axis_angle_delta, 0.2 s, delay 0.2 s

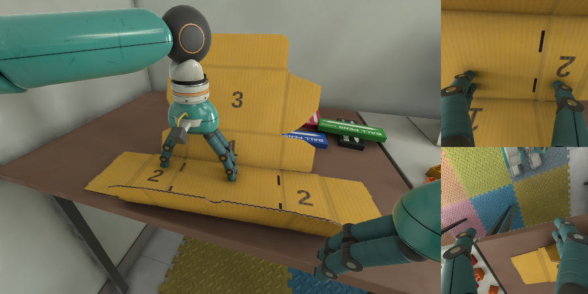R 301 -144 823, 0 -8 -100, 31 95 -8, 126, tips 0 -75 145, 12 74 147, -12 74 146. L 479 135 796, 0 0 -100, -1 100 0, 126, tips 0 75 146, 12 -74 147, -12 -74 146. Base. Head 13 34. Camera 193 20 1049, 81 19 -56, 23 -97 0

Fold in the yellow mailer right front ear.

right position: 5.8 -0.9 -0.9; rotation: -0.02 -0.14 0.99 10.1; thumb: 0.0 0.0 0.0; index: 0.0 -0.1 0.0; middle: 0.0 0.0 0.0
left position: -0.1 0.1 -1.3; rotation: 0.29 0.87 -0.39 0.5; gripper: 11.7; thumb: 0.0 -1.0 0.3; index: 0.0 0.7 0.2; middle: 0.0 0.4 0.1
base: 0.0 0.0 0.0
